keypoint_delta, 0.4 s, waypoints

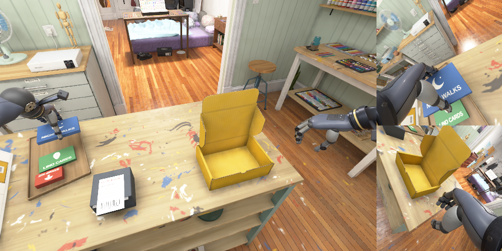R 404 442 401, -4 100 3, -78 -6 63, 40, tips 15 19 124, 21 74 125, 4 75 125, -13 75 122, -28 77 109. L -503 469 509, 2 100 2, 50 0 -87, 96, tips 15 7 125, 21 -105 124, 3 -104 125, -13 -104 122, -28 -99 105. Base. Head -1 42. Camera 590, 0 67 74, 100 0 0

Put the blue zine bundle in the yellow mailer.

R500501500504499498497499503t500500500l500500500 L632497440500498513526500495t501470503i499519505m500507501r500503501l500499500 B500500500
